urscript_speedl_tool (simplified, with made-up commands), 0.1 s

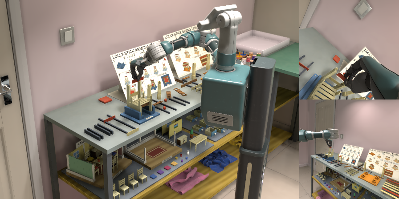R -58 829 1974, -4 97 22, -72 -18 67, 0, tips 15 41 124, 23 53 126, 6 53 125, -10 42 56, -22 42 51. Base. Camera 1037, 0 43 90, 100 -1 0

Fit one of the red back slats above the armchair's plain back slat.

speedl(in_tool([-0.009, 0.041, 0.009, -0.47, -0.03, -0.21]), a=5)
rq_move(255)
set_thumb([0.000, 0.000, 0.000])
set_index([0.000, 0.000, 0.000])
set_middle([0.000, 0.000, 0.000])
set_ring([0.000, 0.000, 0.000])
set_little([0.000, 0.000, 0.000])
set_base([0.000, 0.000, 0.00])
